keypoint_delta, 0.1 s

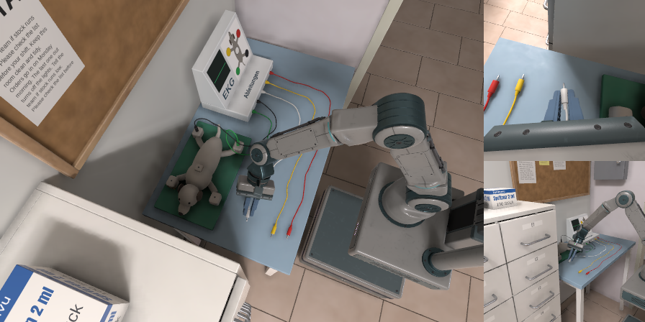R -9 957 232, -23 78 -58, -97 -20 11, 11. Base. Camera 1022, -3 92 39, 100 3 0

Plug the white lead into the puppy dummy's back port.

R477473507490517531512518522 B500500500
